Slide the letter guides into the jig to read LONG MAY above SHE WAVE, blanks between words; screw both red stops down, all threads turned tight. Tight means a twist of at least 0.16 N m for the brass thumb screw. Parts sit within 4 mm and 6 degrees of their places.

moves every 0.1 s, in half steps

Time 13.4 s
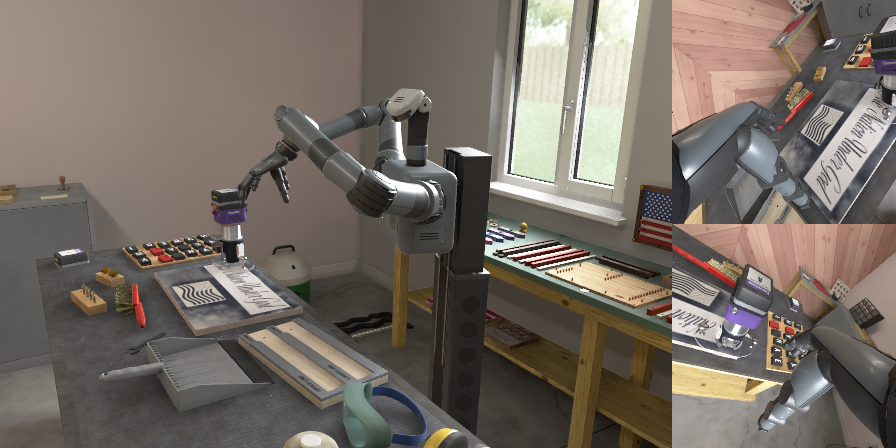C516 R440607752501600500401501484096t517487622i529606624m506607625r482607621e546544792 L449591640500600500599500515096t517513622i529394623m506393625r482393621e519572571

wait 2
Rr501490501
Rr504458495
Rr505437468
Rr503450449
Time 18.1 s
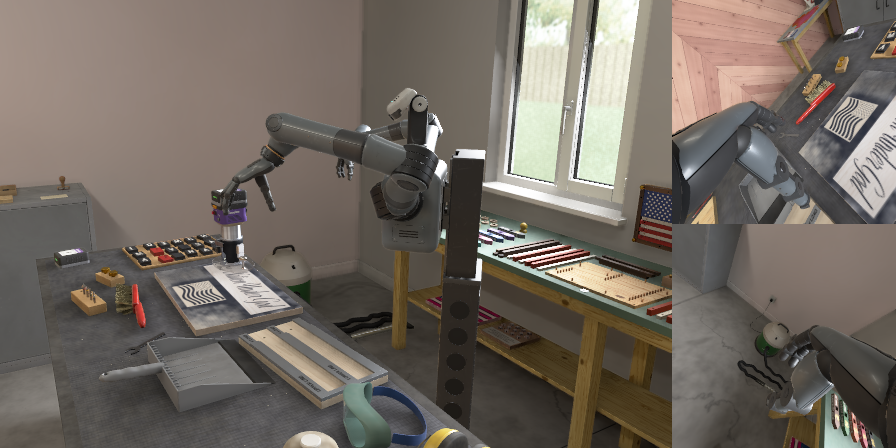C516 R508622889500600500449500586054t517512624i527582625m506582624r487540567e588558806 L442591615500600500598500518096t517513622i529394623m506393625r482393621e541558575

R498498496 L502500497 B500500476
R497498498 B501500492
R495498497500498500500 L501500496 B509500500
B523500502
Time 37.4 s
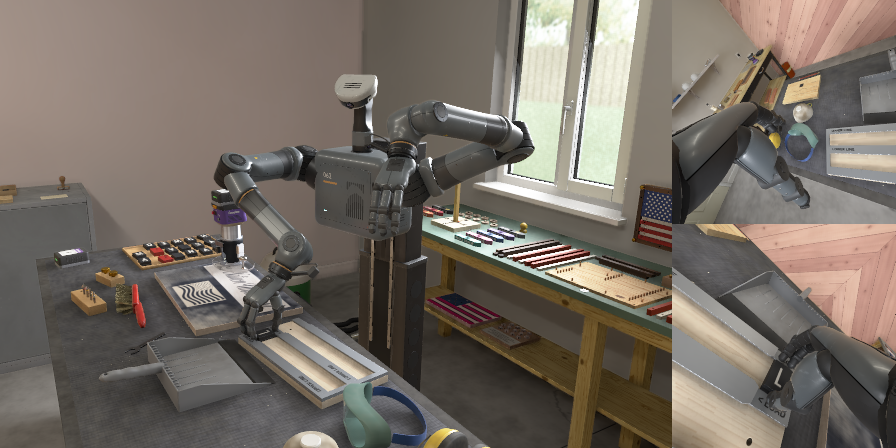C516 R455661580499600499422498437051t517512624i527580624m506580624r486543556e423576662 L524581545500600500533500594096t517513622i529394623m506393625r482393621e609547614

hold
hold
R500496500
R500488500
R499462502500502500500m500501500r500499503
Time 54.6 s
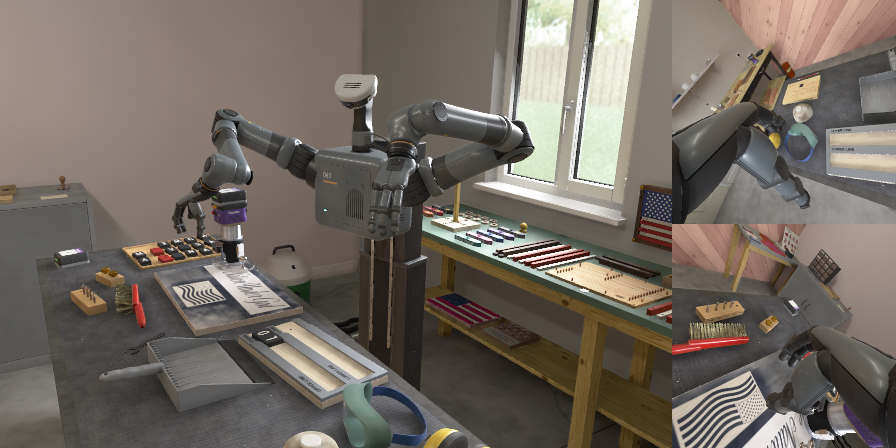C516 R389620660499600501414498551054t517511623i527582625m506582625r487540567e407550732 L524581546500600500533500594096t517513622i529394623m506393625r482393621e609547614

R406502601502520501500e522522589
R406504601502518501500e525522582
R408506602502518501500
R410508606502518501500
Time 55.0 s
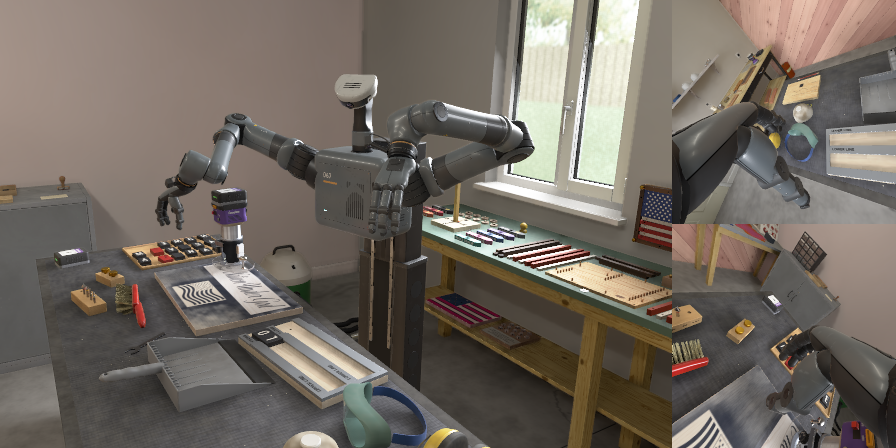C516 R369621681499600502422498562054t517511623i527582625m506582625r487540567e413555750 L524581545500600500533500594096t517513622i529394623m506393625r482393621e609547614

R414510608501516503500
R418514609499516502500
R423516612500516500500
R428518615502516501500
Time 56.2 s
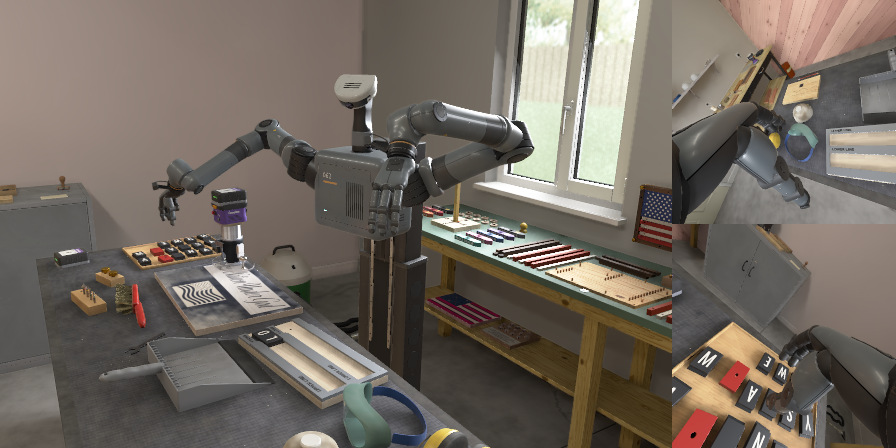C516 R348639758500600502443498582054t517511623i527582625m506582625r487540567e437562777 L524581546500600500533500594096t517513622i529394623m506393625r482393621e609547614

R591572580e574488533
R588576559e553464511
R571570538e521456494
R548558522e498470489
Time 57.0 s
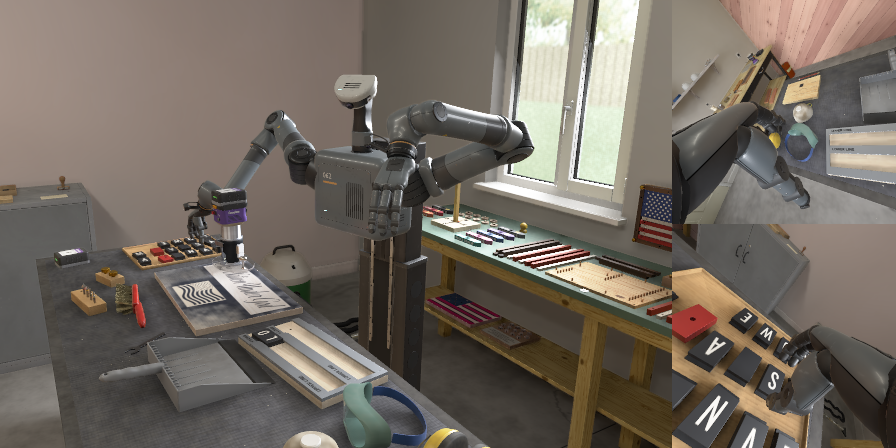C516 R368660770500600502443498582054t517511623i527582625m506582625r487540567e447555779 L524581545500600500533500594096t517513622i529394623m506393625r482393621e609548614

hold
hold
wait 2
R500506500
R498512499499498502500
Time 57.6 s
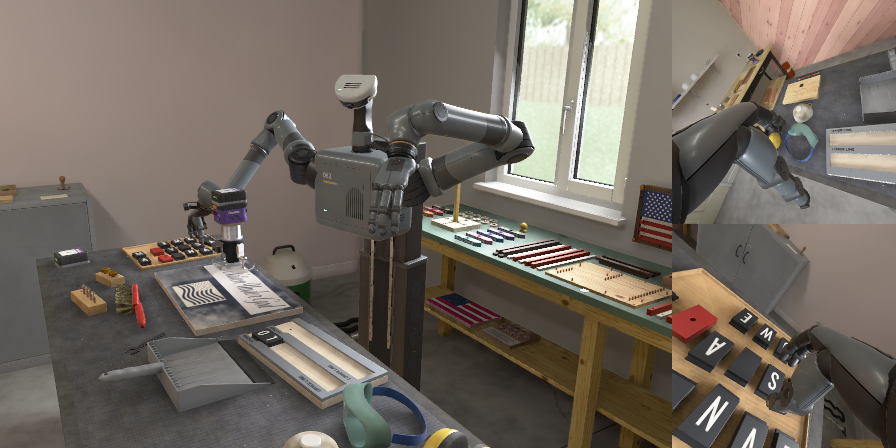C516 R368660770500600502444498582054t517511623i527582625m506582625r487540567e446555779 L524581545500600500533500594096t517513622i529394623m506393625r482393621e609548614

R498518499
R499520502500500500500
R500518500
R500514500
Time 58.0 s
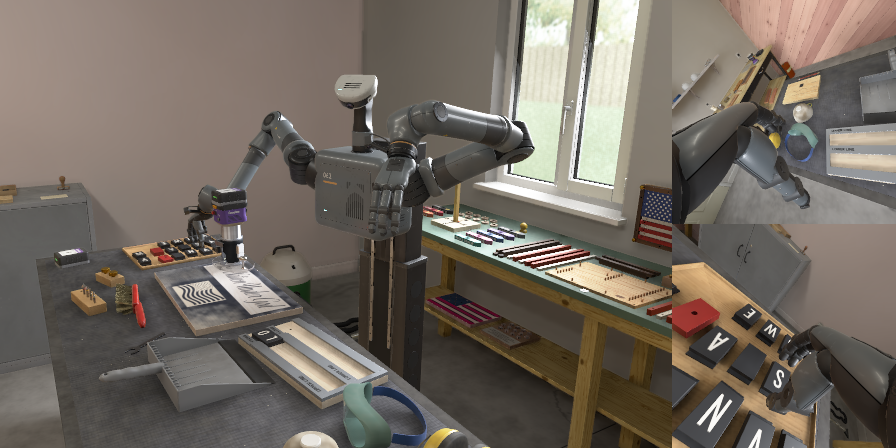C516 R367663770499600502443498582054t517511623i527582625m506582625r487540567e444556778 L524581545500600500533500594096t517513622i529394623m506393625r482393621e609548614

R500508500
hold
hold
Rt500503500i500497500m500497500
Rt500505500i500495500m500495500
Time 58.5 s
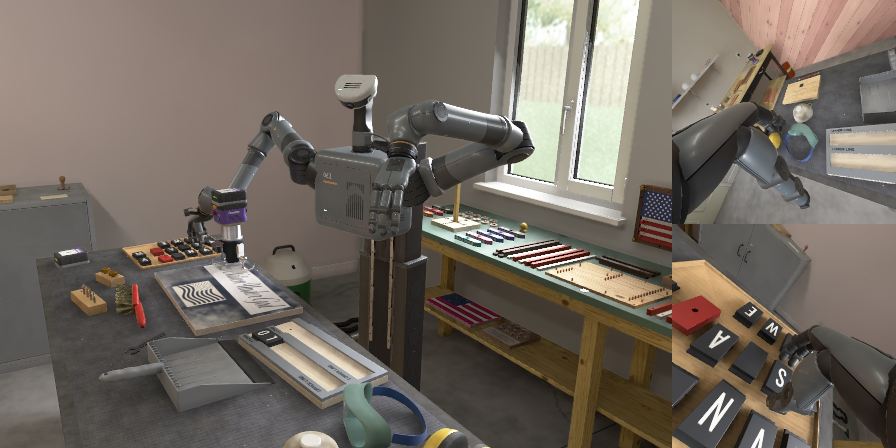C516 R367665770499600502443498582053t517512623i527581625m506582625r487540567e443556778 L524581545500600500533500594096t517513622i529394623m506393625r482393621e609548614

Rt500505500i500495500m500495500
Rt500504500i500495500m500495500
Rt500499500i500495500m500495500
Rt500503500i500499500m500499499
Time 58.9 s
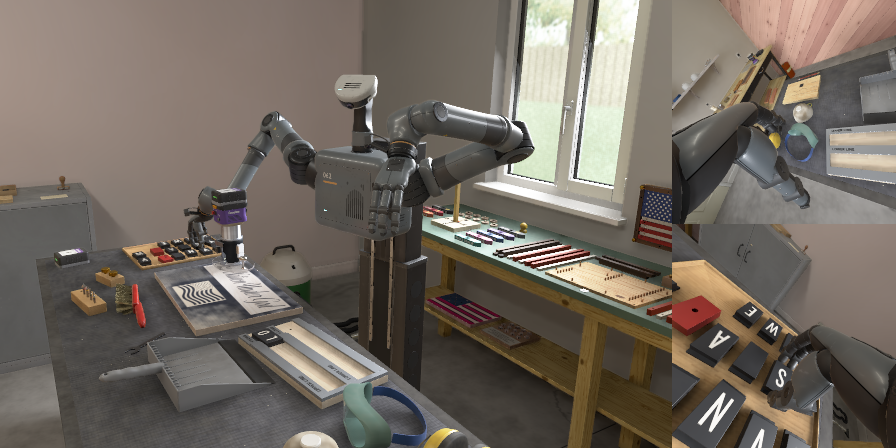C516 R367665770499600502443498582045t517514624i526576625m506576625r487540567e443556778 L524581545500600500533500594096t517513622i529394623m506393625r482393621e609548614

Rt501509499i500498500m500498499r500500498
Rt501515498i500497499m500496498r500500497
Ri500495499r500500497
R500490500t501513498i499493499m500493499r500500497
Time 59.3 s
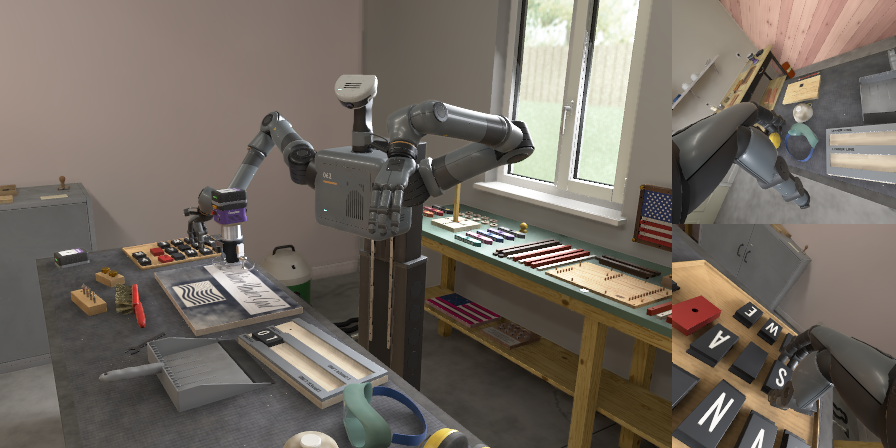C516 R367665770499600502443498582043t517517623i526576624m506576624r487540564e443556778 L524581545500600500533500594096t517513622i529394623m506393625r482393621e609548614

R500474500r500500497
R497444501500498500500r500500497
R487418498500492500500r500500497
R464412493500476500500
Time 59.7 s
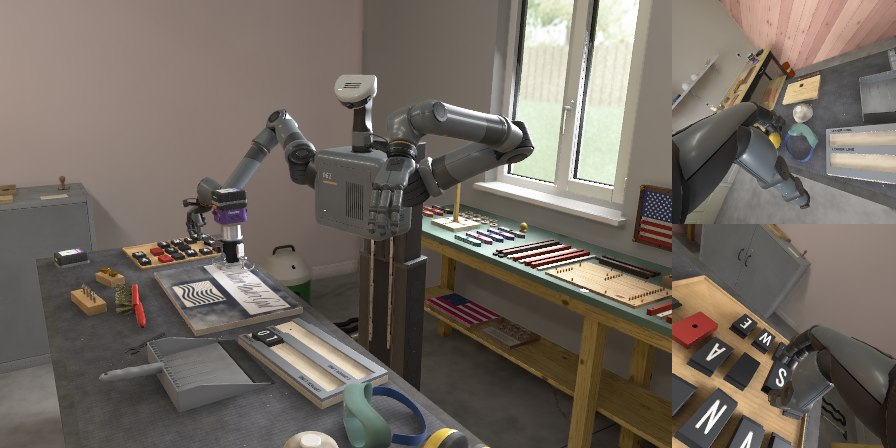C516 R366654770499600502441498581042t517517623i526576625m506576625r487540560e449553780 L524581545500600500533500594096t517513622i529394623m506393625r482393621e609548614

R442420478498456499500m500493498r500501497e523496506
R431434452499432497500e509502504
R436444424499416497500e502502501
R454450402498408499500t501513498r500501499e498500499
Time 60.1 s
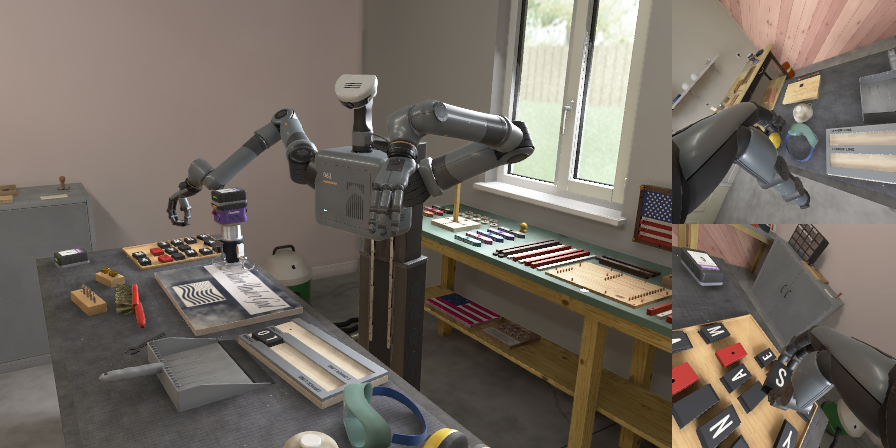C516 R353639760500600501411500546042t517517623i526576625m506576625r487541557e452553781 L524581546500600500533500594096t517513622i529394623m506393625r482393621e609548614

R474454391500408500500e497498498
R493458385500410500500e492498497
R507462382498412499500e488500497
R518466380499414497500e483506496
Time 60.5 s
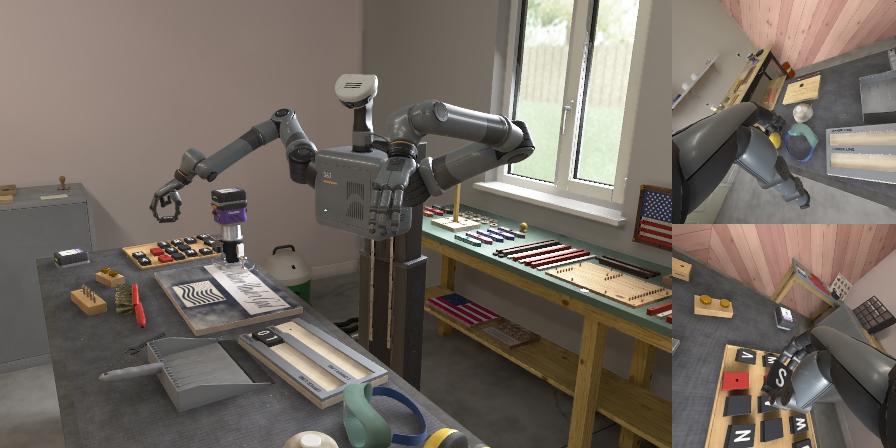C516 R350630736500600500402500482042t517517623i526576625m506576625r487542557e451553780 L525581545500600500533500594096t517513622i529394623m506393625r482393621e609547614

R526472378501414498500e476514496
R535476379501414498500e467520495
R543478382499418497500e459520492
R550484382499420497500e454518486
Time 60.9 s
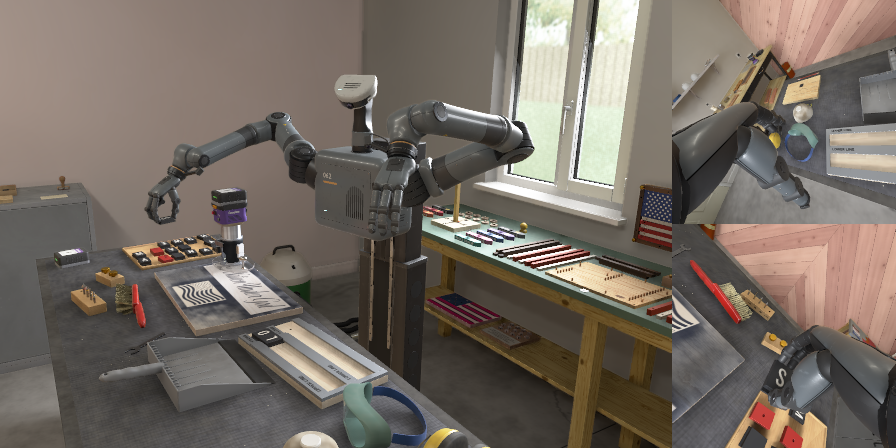C516 R357624711501600501431501428042t517517623i526576625m506576625r487542557e444556779 L524581545500600500533500594096t517513622i529394623m506393625r482393621e609547614

R558490385501420498500
R565496387501422498500
R570498388501424498500
R576506392501426498500
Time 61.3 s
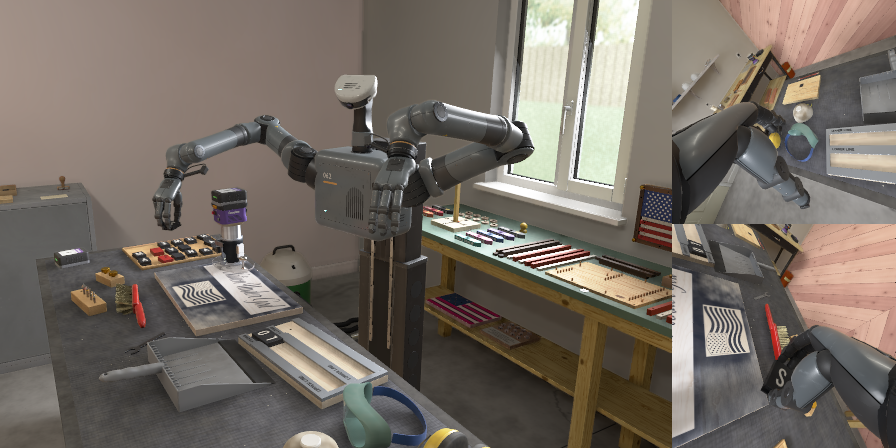C516 R368622690500600502474502403042t517517623i526576625m506576625r487542557e433558773 L524581545500600500533500594096t517513622i529394623m506393625r482393621e609548614

R580512397501428498500
R587516402501430498500
R589518406501432498500
R591524409501434498500
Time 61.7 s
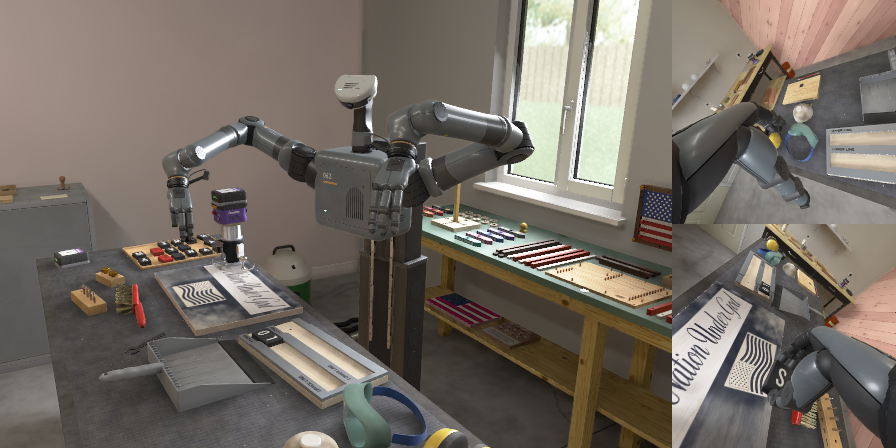C516 R388625666499600503533503405042t517517623i526576625m506576625r487542557e420558762 L524581545500600500533500594096t517513622i529394623m506393625r482393621e609548614

R594528413501436498500e442496421
R596530417500438500500
R596530420500438500500
R600534422500438500500
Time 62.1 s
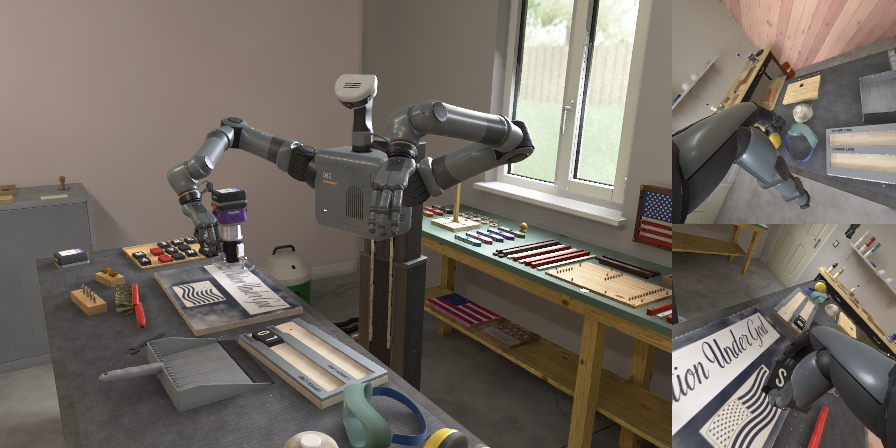C516 R409632648498600503572504431042t517517623i526576625m506576625r487542557e408558743 L524581545500600500533500594096t517513622i529394623m506393625r482393621e609547614

R600534422500438500500e462510388
R601532423500438500500e471512377
R600530422499438502500e481518370
R600528422499436502500e494526361
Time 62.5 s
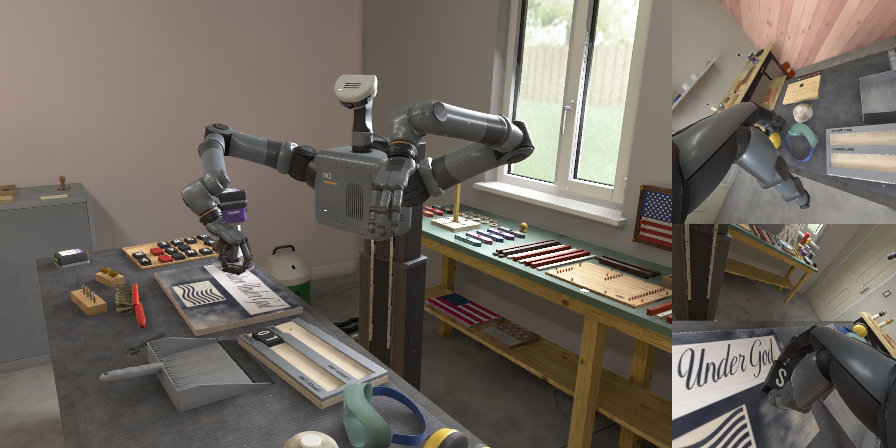C516 R428638633497600502594504466042t517517623i526576625m506576625r487542557e402561717 L524581545500600500533500594096t517513622i529394623m506393625r482393621e609547614

R601526421499434502500e509530357
R599524417500432500500e526534352
R595526414500432500500e545542350
R588536414499432502500e564548353
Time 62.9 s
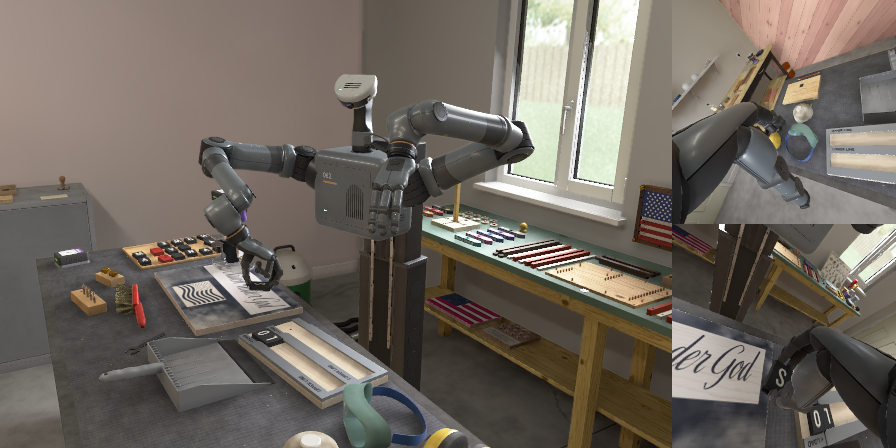C516 R451644613496600500598504521042t517517623i526576625m506576625r487542557e407569685 L524581545500600500533500594096t517513622i529394623m506393625r482393621e609548614

R580546419497434501500e579550367
R563550434497446501500e577550395
R545550451499462502500e569542426
R523538472499478502500
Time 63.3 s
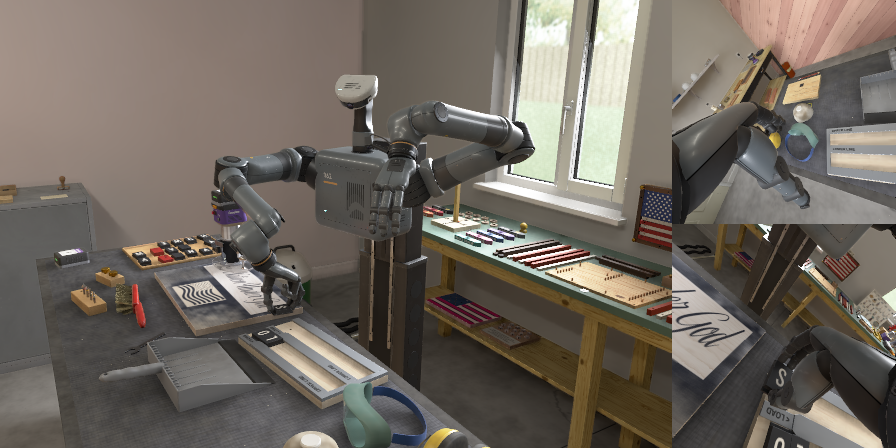C516 R465655599496600498581505558042t517517623i526576625m506576625r487542557e423579662 L525582545500600500533500594096t517513622i529394623m506393625r482393621e609548614

R509526489498490499500
R501514498
hold
hold
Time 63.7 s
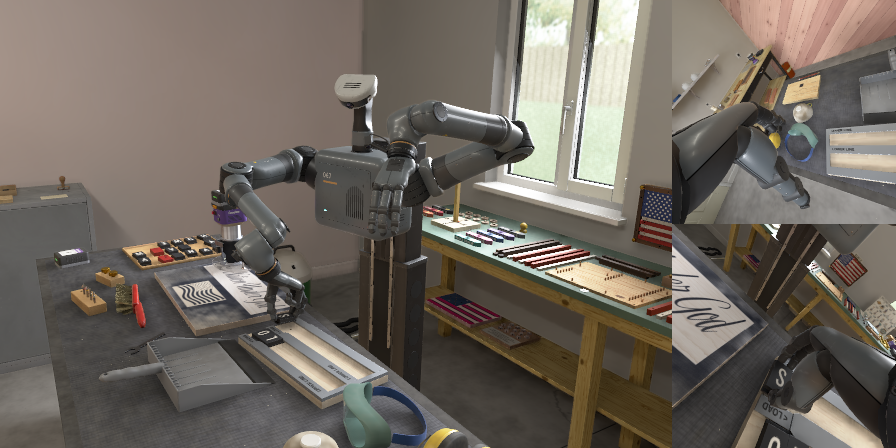C516 R466658597497600497579505561042t517517623i526576625m506576625r487542557e426582660 L524581545500600500533500594096t517513622i529394623m506393625r482393621e609547614

R500500500499500502500
hold
hold
hold
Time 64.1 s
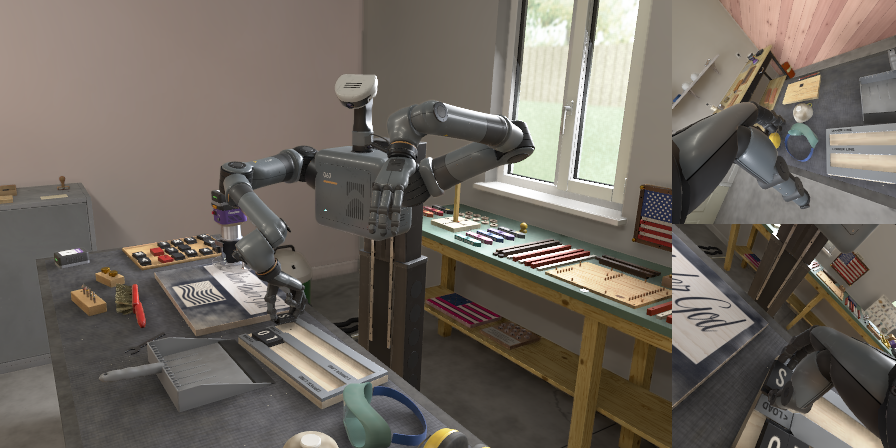C516 R466658597496600497579505561042t517517623i526576625m506576625r487542557e426582660 L524581545500600500533500594096t517513622i529394623m506393625r482393621e609547614

R502504494501504498500
R505510489501506498500
R504512491501504498500
R503510495
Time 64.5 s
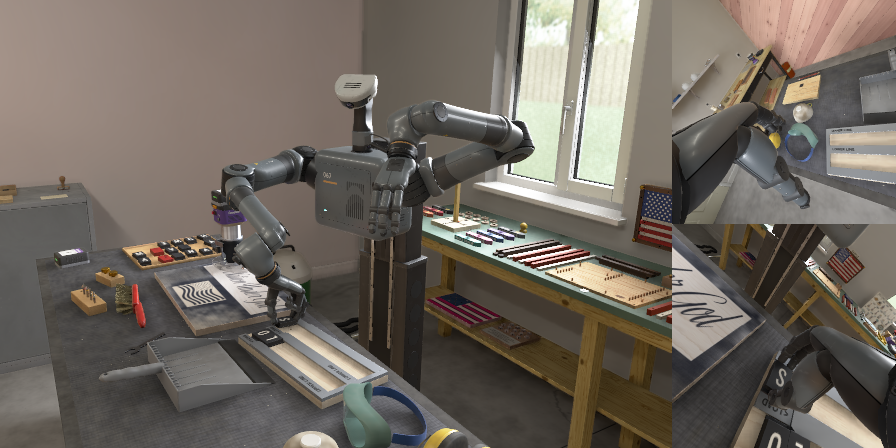C516 R467660595497600497580504559042t517517623i526576625m506576625r487542557e427583659 L524581545500600500533500594096t517513622i529394623m506393625r482393621e609547614

R507504500
R509500501501500498500
R507500497504500493500
R504504493508500488500
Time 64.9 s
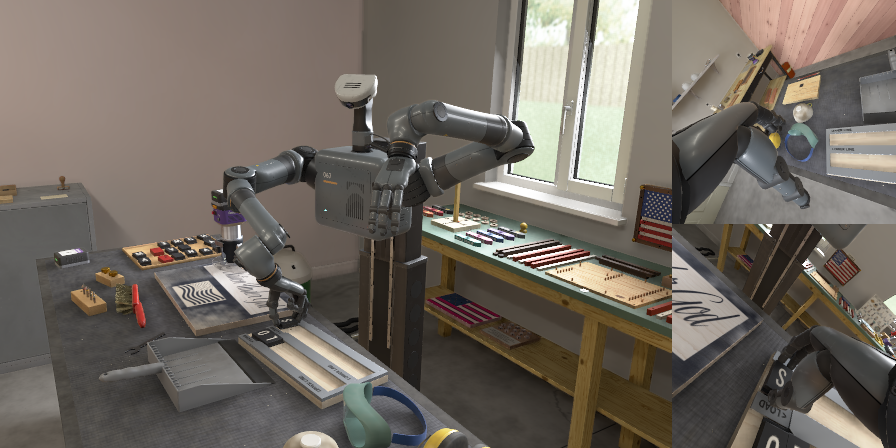C516 R468661595500600500581500559042t517517623i526575625m506576625r487542557e429585658 L524581546500600500533500594096t517513622i529394623m506393625r482393621e609547614

R506504487507500490500
R507502486
R510500485
R509500487
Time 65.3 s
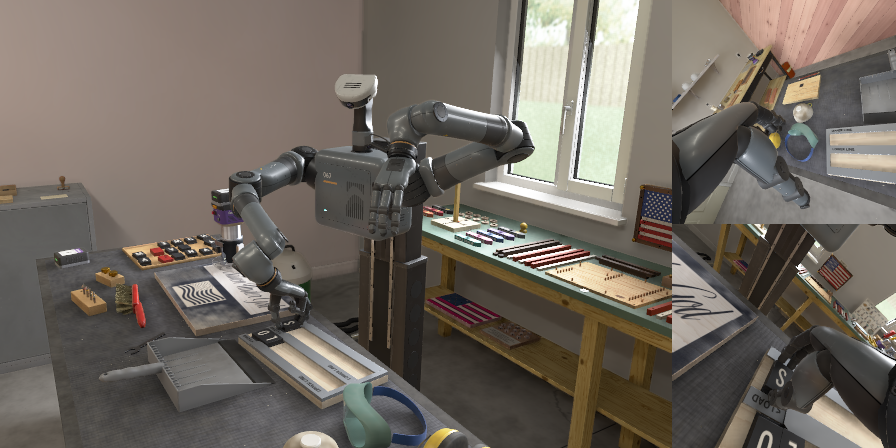C516 R470661592503600502580496559042t517517623i526575625m506576625r487542557e433588655 L524581545500600500533500594096t517513622i529394623m506393625r482393621e609547614

R507500490
hold
R499500497
hold
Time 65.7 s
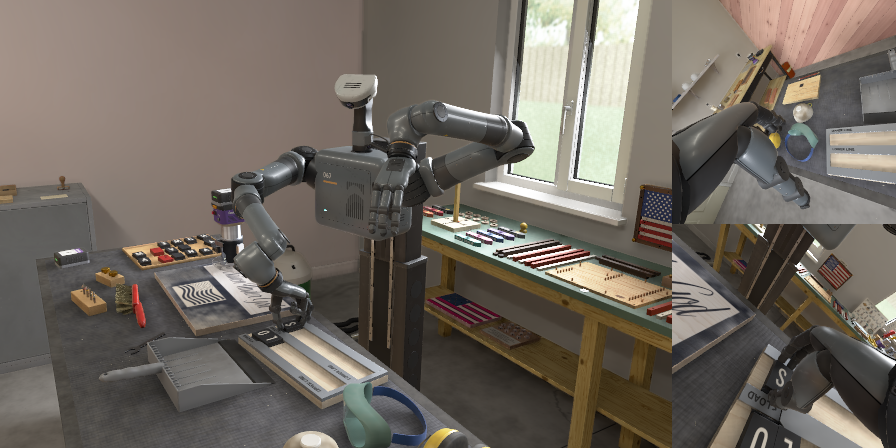C516 R471661591503600502580496559042t517517623i526576625m506576625r487542557e435588654 L524581545500600500533500594096t517513622i529394623m506393625r482393621e609547614

hold
hold
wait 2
Rt500507499i500497499m500497499
Rt501500500i500499500m500499500
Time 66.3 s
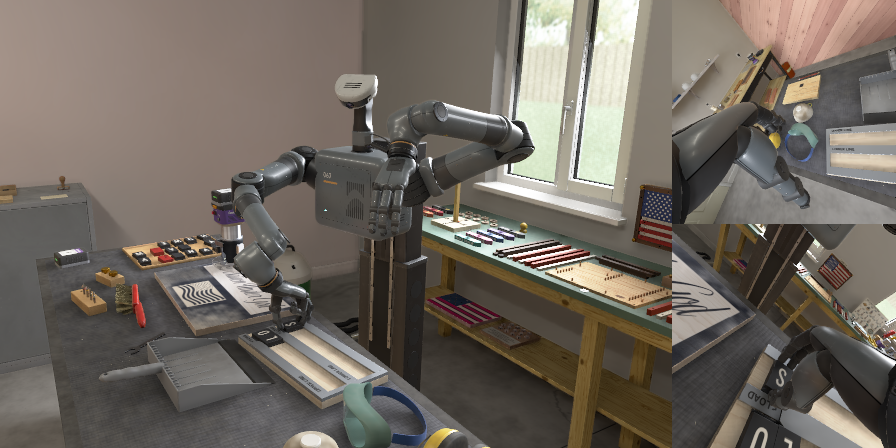C516 R471661591503600502580496559043t516517623i526576624m506576625r487542557e435588654 L524581545500600500533500594096t517513622i529394623m506393625r482393621e609547614

Rt500499500i500501500m500501500
Rt500498500i500501500m500501500
Rt500498500i500502500m500502500
Rt500497500i500503500m500503500
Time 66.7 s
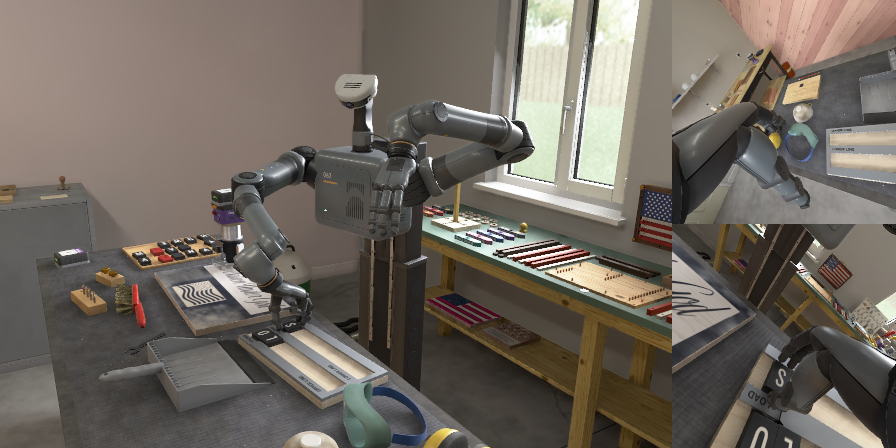C516 R471661591503600502580496559047t517515623i526578625m506578625r487542557e435588654 L524581545500600500533500594096t517513622i529394623m506393625r482393621e609547614

Rt500495500i500504500m500504500r500499504
Rr500499505
Rr500499505
Rt500499500r500499505
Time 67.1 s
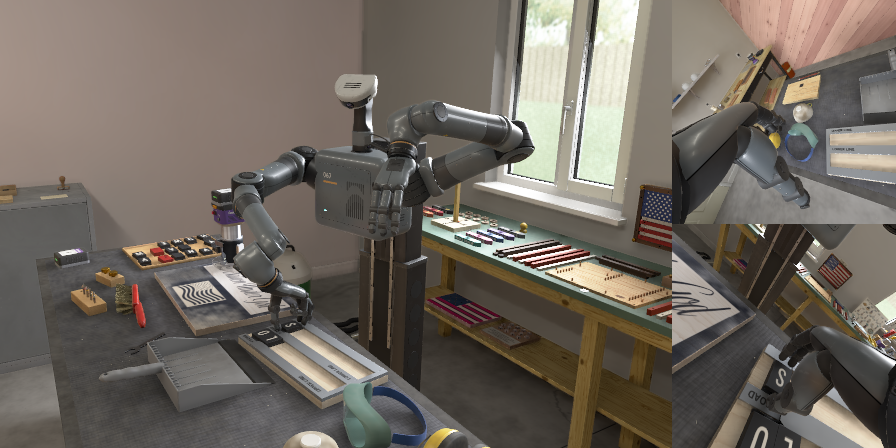C516 R471661591503600502580496559055t516510623i527582625m506582625r487541562e435588654 L524581545500600500533500594096t517513622i529394623m506393625r482393621e609547614

R499496502t500501500r500499505
R499488502502500501500
R499462502e494470501
R497426501500502500500
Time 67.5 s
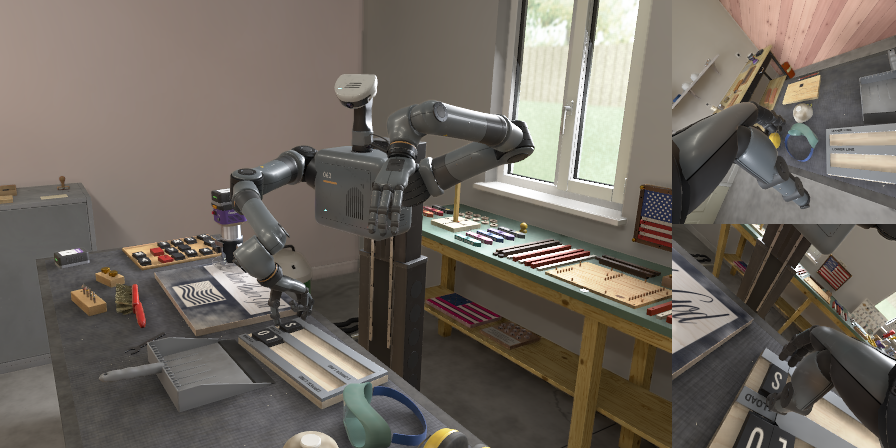C516 R470656591503600502581497559054t517511623i527582625m506582625r487540566e435585654 L524581545500600500533500594096t517513622i529394623m506393625r482393621e609547614

R485394504500512500500
R468376512500524500500e447434537
R444374523500538500500e431430560
R422380537499550497500e420428588
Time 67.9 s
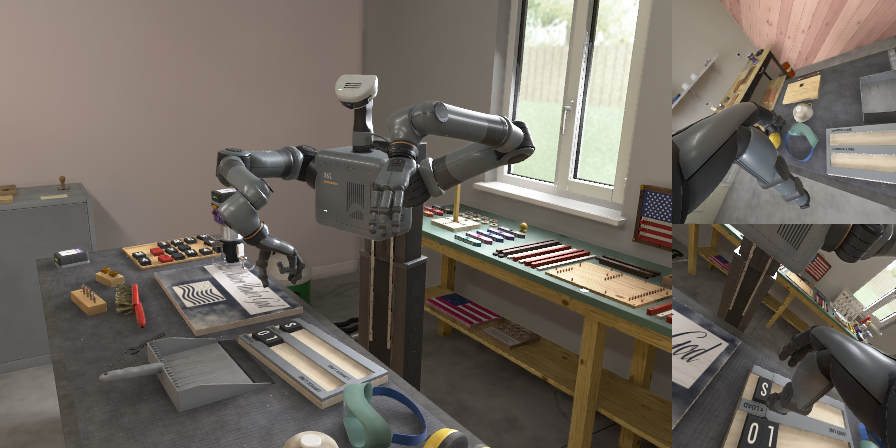C516 R462630594503600501591497541054t517511623i527582625m506582625r487540566e424572662 L525582545500600500533500594096t517513622i529394623m506393625r482393621e609548614

R408390552499560497500
R401404566501566498500
R396418577503568499500e439448647
R393432585502570501500e456454656
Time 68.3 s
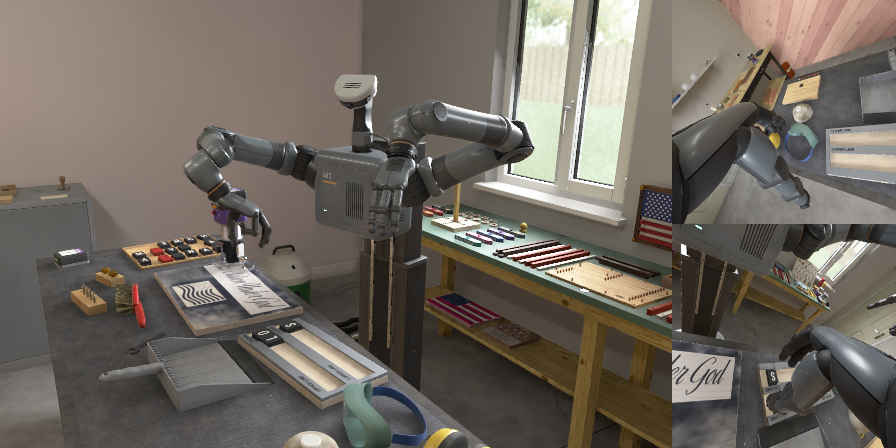C516 R440610608503600500600497493054t517511623i527582625m506582625r487540566e407559690 L524581545500600500533500594096t517513622i529394623m506393625r482393621e609547614

R392446594500572500500e474464663
R390460600500572500500e491476665
R391470606501572498500e510484663
R394482609501572498500e527492655
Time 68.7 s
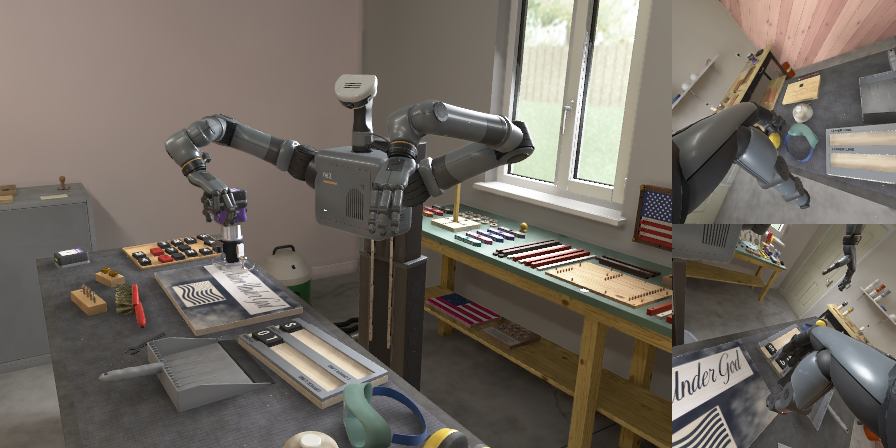C516 R420603627503600498585497448054t517511623i527582625m506582625r487540566e405553725 L524581545500600500533500594096t517513622i529394623m506393625r482393621e609547614

R396492613502572501500
R399498616502572501500
R403504618502574501500
R406512620502574501500
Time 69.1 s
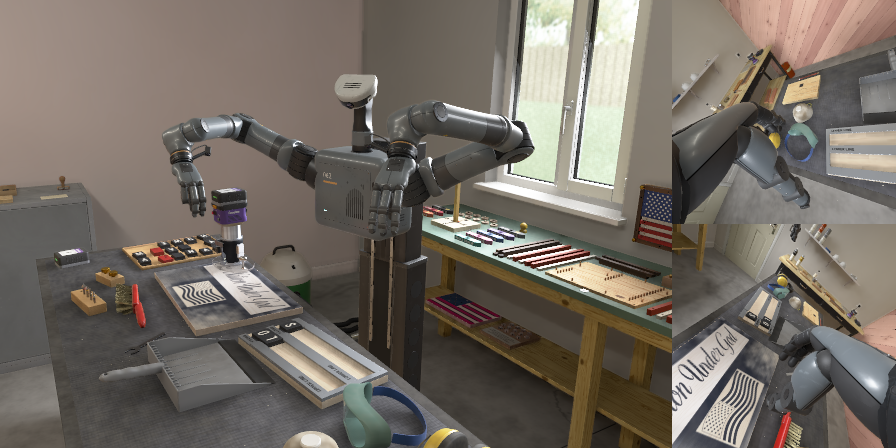C516 R396603655501600497539497408054t517511623i527582625m506582625r487540566e416555755 L524581545500600500533500594096t517513622i529394623m506393625r482393621e609547614

R410518620502572501500
R412522622502572501500
R415528624502574501500e579516569
R421532625500574500500
